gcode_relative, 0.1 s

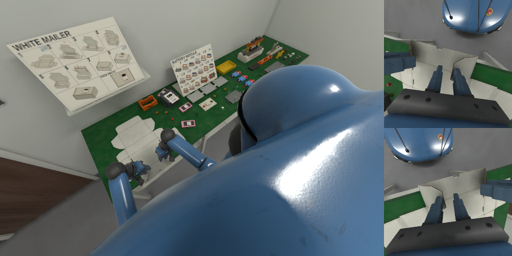R 390 -59 66, 1 35 -94, 1 94 35, 28. L 390 59 66, 0 -34 -94, 1 94 -34, 28. Base. Camera 84 -42 852, 39 -32 -86, -63 -77 0

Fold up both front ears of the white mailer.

T1 G91 G1 X6.3 Y-21.5 Z8.9 A-2.0 B-0.1 C0.0 S27.6
T2 G91 G1 X6.3 Y21.9 Z8.7 A2.3 B-0.1 C0.0 S28.7
